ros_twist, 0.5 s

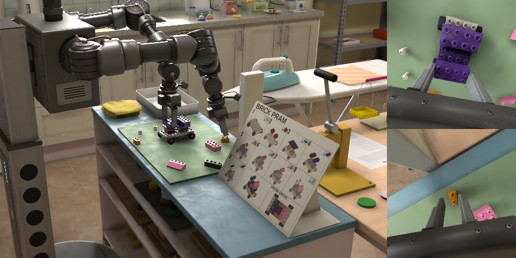R 641 -175 57, 24 -8 -97, -33 -94 0, 27. L 462 -45 92, 0 0 -100, 2 -100 0, 62. Base. Camera -427 -1751 842, 47 80 -38, 86 -51 0

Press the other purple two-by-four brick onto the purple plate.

right_twist: {linear: {x: 0.000, y: 0.000, z: 0.000}, angular: {x: 0.00, y: 0.00, z: 0.00}}
right_gripper: {position: 0.027}
left_twist: {linear: {x: -0.001, y: 0.001, z: -0.022}, angular: {x: 0.00, y: 0.00, z: 0.00}}
left_gripper: {position: 0.051}
cmd_vel: {linear: {x: 0.000, y: 0.000}, angular: {z: 0.000}}
